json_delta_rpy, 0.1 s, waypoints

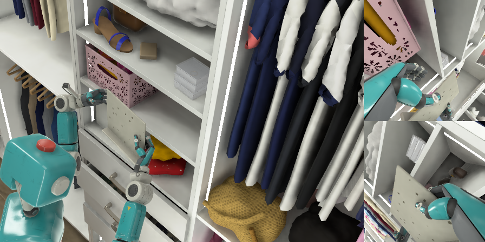R 302 237 99, -51 75 42, 85 50 15, 0, tips 11 28 81, 14 39 81, 3 37 79, -8 47 80, -19 49 72. L 193 412 96, 42 -80 44, -84 -52 -15, 40, tips 10 -6 82, 14 -56 83, 3 -56 83, -9 -56 81, -18 -58 72. Camera 266 -716 1057, 12 72 -68, 99 -9 8

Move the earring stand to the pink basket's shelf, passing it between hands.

{"right": {"position": {"x": 9.9, "y": -0.8, "z": -1.0}, "rotation": {"roll": 3.1, "pitch": -0.1, "yaw": -7.3}, "thumb": {"thumb_x": 2.7, "thumb_y": 19.3, "thumb_z": -10.9}, "index": {"index_x": -0.5, "index_y": -8.5, "index_z": -3.5}, "middle": {"middle_x": 0.1, "middle_y": -7.3, "middle_z": -4.2}, "ring": {"ring_x": 0.0, "ring_y": 0.9, "ring_z": 0.0}, "little": {"little_x": 0.0, "little_y": -0.1, "little_z": 0.0}}, "left": {"position": {"x": 0.6, "y": 0.1, "z": 0.1}, "rotation": {"roll": -0.2, "pitch": 0.0, "yaw": 0.3}, "thumb": {"thumb_x": 0.5, "thumb_y": 0.8, "thumb_z": 0.0}, "index": {"index_x": 0.2, "index_y": 0.8, "index_z": 0.1}, "middle": {"middle_x": 0.6, "middle_y": 0.8, "middle_z": -0.6}, "ring": {"ring_x": 0.0, "ring_y": 0.2, "ring_z": 0.0}, "little": {"little_x": -0.1, "little_y": 0.3, "little_z": -0.1}}}
